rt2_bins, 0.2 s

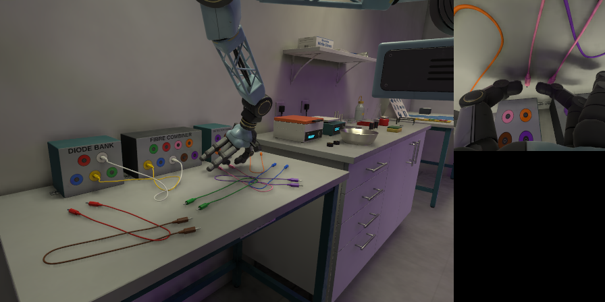R 732 -123 22, 43 -5 -90, 25 97 7, 23, tips 0 -24 158, 30 124 157, 0 22 160, -30 125 157. Camera 68 702 330, 62 -74 -24, -76 -65 2

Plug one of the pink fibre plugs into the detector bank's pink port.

0 125 128 124 128 128 128 217 128 128 128 128 128 128 128 128 128 128 128 128
